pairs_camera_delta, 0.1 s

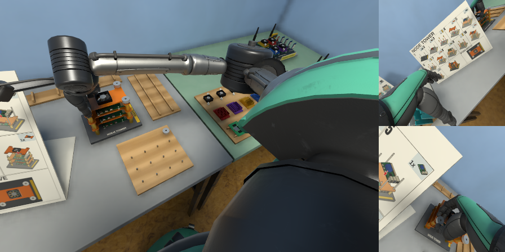R -269 -43 468, -11 60 79, -55 -70 45, 14, tips 14 30 124, 24 60 125, 6 59 125, -10 43 56, -22 42 51. L -517 229 100, -9 62 78, 29 76 -58, 96, tips 15 12 123, 21 -106 124, 4 -106 125, -13 -107 122, -28 -104 102. Base. Head -46 46. Camera 482, 10 -62 -78

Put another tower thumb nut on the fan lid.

R: position x=+0 y=+1 z=+0 rotation rx=-0.3 ry=+1.7 rz=+2.1 grip=-13 thumb thumb_x=+0 thumb_y=+10 thumb_z=-3 index index_x=-1 index_y=-6 index_z=-2 middle middle_x=+0 middle_y=-4 middle_z=-1 ring ring_x=+0 ring_y=+0 ring_z=+0 little little_x=+0 little_y=+0 little_z=+0 | L: position x=+0 y=+0 z=+0 | base forward=+0 left=+0 turn_left=+0.0
